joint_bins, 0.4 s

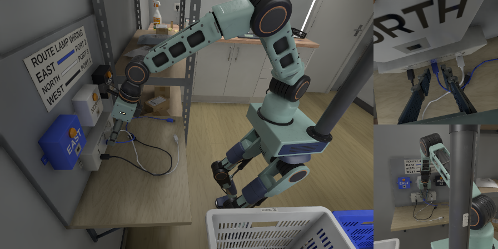R joints -26 42 -29 87 25 33 -5, 696 52 956, 40 -4 -92, -10 -99 0, 30. Torso joints 355. Base. Camera 548 580 1426, -17 -76 -62, -98 16 7

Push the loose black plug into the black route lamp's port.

91 109 94 166 127 118 162 56 128 128 128 128
